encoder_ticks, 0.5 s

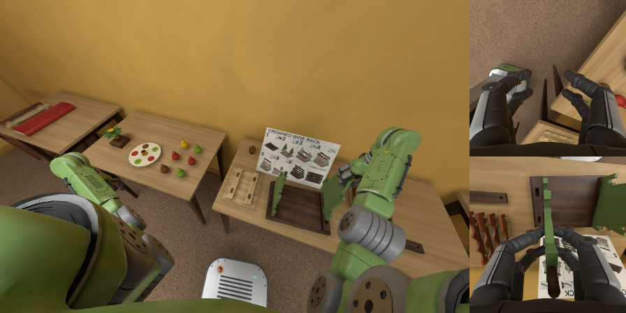R joints 27 4 81 21 130 138 16, 514 -406 313, 0 5 -100, 9 99 5, 4, tips 19 -8 144, 18 12 146, -18 11 145, -18 -9 145. L joints 61 8 48 49 132 132 -91, 320 620 215, 0 0 -100, 95 31 0, 51, tips 18 33 147, 18 -34 147, -18 -34 147, -18 34 147. Torso joints 822. Base. Camera 107 13 911, 61 10 -79, 17 -99 0
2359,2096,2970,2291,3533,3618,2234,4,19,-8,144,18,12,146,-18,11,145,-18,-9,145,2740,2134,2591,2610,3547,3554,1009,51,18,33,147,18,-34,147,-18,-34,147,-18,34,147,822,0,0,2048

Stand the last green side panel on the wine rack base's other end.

2408,2050,2931,2337,3572,3555,2227,0,19,32,111,18,-43,86,-18,-43,89,-18,43,91,2739,2135,2590,2610,3547,3553,1010,52,18,34,147,18,-35,147,-18,-35,147,-18,35,147,822,0,0,2048
